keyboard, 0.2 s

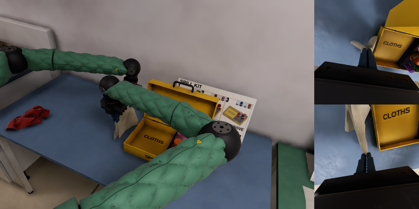R -156 700 776, 5 99 12, 91 1 -43, 4. L -102 699 897, -4 100 -8, 91 1 -42, 3. Base. Camera 1634, 4 61 79, 100 -6 0

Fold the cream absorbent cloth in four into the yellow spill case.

R> d36 r1 s7 x4 L> d36 r1 s7 z3
